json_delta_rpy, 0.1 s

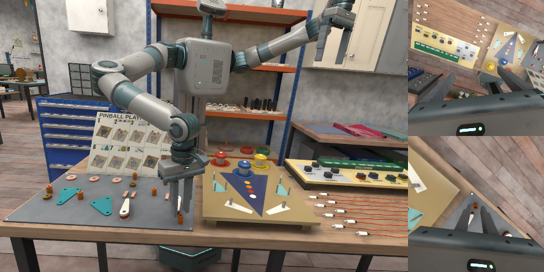R 657 -382 49, 0 0 -100, 8 -100 0, 29. L 631 230 533, 0 0 -100, 0 -100 0, 128. Base. Camera 1130 -598 452, -82 48 -30, 48 87 7

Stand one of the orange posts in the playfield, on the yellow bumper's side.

{"right": {"position": {"x": -0.4, "y": 0.0, "z": -3.0}}}
